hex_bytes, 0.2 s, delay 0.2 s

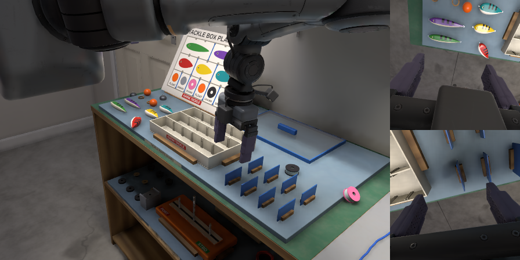R 94 394 695, -6 100 3, 53 6 -85, 94. L -238 222 1165, 0 100 0, 62 0 -78, 94. Base. Camera 510, 0 45 89, 100 -1 0

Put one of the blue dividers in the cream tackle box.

8118267FE7C3813791000800800800800800800000800800800
